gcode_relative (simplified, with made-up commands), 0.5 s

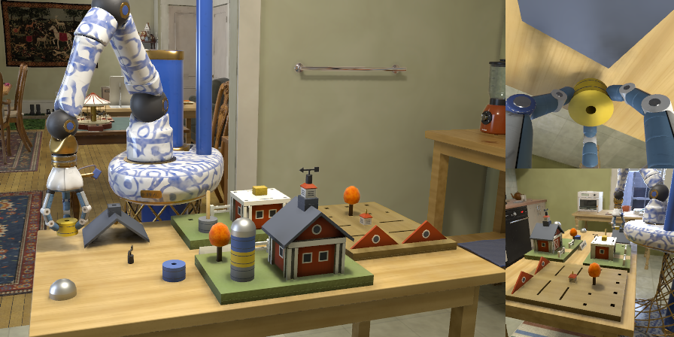R 392 -143 47, 0 0 -100, 94 33 0, 43, tips 0 -28 145, 27 15 146, -25 15 146. Base. Camera 1735 367 488, -98 -3 -21, -4 100 2

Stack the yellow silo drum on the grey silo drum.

G91 G1 X-10.7 Y99.1 Z63.2 A0.0 B-0.2 C0.0 S28.0
M100 (index) -1.2 0.8 0.6
